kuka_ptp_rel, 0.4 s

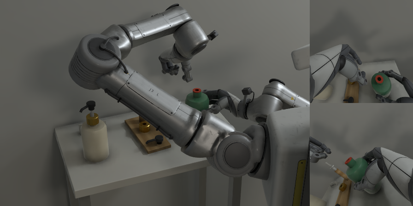R joints 53 10 -49 106 -163 50 -66, 512 295 78, -5 96 -26, 100 5 0, 71, tips 11 7 134, 25 93 135, 7 94 135, -11 95 131. L joints -30 124 49 119 -97 71 -82, 511 349 189, 22 -16 -96, -74 -68 -5, 15, tips 16 -29 122, 18 -72 123, 7 -47 80, -11 -43 71. Torso joints 581. Camera -927 378 952, 86 3 -51, 2 -100 -3

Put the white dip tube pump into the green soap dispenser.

R: PTP_REL {A1 0.06, A2 0.00, A3 0.04, A4 0.02, A5 0.05, A6 0.06, A7 0.00}
R: GRIP(55.8)
L: PTP_REL {A1 0.39, A2 0.50, A3 0.79, A4 -1.11, A5 -2.09, A6 9.55, A7 13.49}
L: GRIP(8.8)
L: SET_thumb({thumb_x -0.3, thumb_y -3.8, thumb_z -0.7})
L: SET_index({index_x 0.3, index_y 3.8, index_z -0.8})
